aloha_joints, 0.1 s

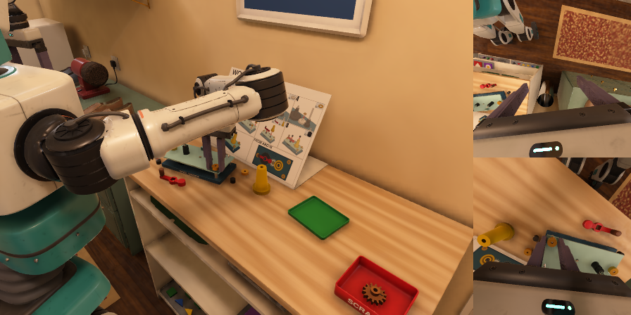R joints 97 37 -109 95 -85 75 -130, 486 -182 902, 0 0 -100, -10 99 0, 31. L joints -12 118 30 110 121 -94 32, 362 369 1133, 0 0 -100, 0 100 0, 128. Torso joints 387. Base. Camera -193 -625 1454, 74 40 -54, 46 -89 -3
[-0.209, 2.060, 0.520, 1.919, 2.115, -1.647, 0.551, 1.00, 1.701, 0.642, -1.909, 1.652, -1.484, 1.304, -2.265, 0.24, 0.387, 0.000, 0.000, 0.000]

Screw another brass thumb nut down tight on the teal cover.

[-0.209, 2.059, 0.520, 1.919, 2.115, -1.648, 0.551, 1.00, 1.686, 0.646, -1.888, 1.653, -1.495, 1.316, -2.644, 0.00, 0.387, 0.000, 0.000, 0.000]
